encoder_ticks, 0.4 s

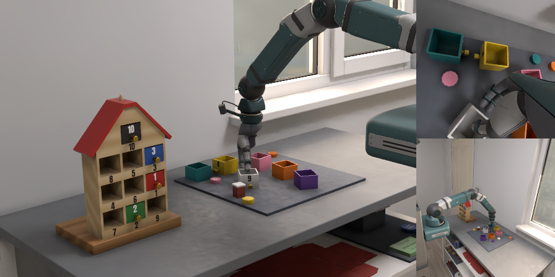R joints -4 68 68 43 38, 651 71 45, -47 34 -81, 68 -45 -58, 25, tips 15 26 124, 22 67 126, 4 66 125. Torso joints 789. Base. Camera -755 1270 638, 77 -58 -26, -61 -79 -3
2006,2819,2817,2534,2481,25,15,26,124,22,67,126,4,66,125,789,0,0,2048

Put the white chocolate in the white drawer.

2033,2729,2942,2429,2478,38,15,20,124,22,74,126,4,73,125,789,0,0,2048
